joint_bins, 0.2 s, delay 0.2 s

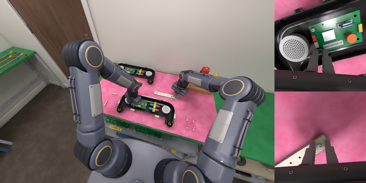R joints -1 58 10 72 -35 58 57, 583 -140 36, 0 0 -100, -49 -87 1, 20. L joints -11 38 -5 115 -32 34 11, 411 162 44, 0 1 -100, -39 -92 -1, 8. Torso joints 530. Base. Camera 44 22 716, 58 17 -80, 29 -96 0

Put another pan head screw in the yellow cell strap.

128 128 128 128 128 128 128 22 129 127 129 129 129 127 127 32 128 128 128 128
